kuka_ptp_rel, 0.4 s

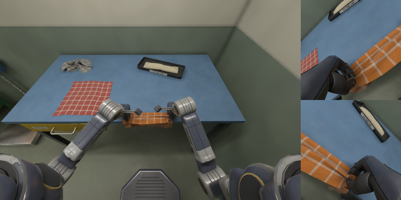R joints 18 13 -38 109 -1 -92 19, 440 -114 877, -14 0 -99, 99 3 -14, 0, tips 16 44 122, 20 58 125, 4 55 124, -12 52 122, -27 54 109. L joints 55 30 -85 113 14 -90 37, 425 133 877, -14 0 -99, -99 4 14, 0, tips 16 -43 122, 20 -57 125, 4 -57 125, -12 -53 122, -27 -55 109. Torso joints 608. Base. Head 0 52. Camera 108 0 1463, 61 0 -79, 0 -100 0

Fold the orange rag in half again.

R: GRIP(0.1)
